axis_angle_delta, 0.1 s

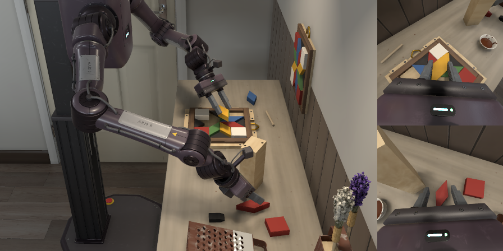R 551 -485 54, 59 33 -74, 49 -87 0, 55. L 470 -69 91, 49 -52 -70, -73 -69 0, 37. Base. Camera 432 -1502 939, -5 84 -54, 100 5 -2

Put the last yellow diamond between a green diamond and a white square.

right position: 0.0 0.0 0.0
left position: -2.3 4.1 -0.8; rotation: 0.03 0.07 1.00 1.5; gripper: 2.7
base: 0.0 0.0 0.0
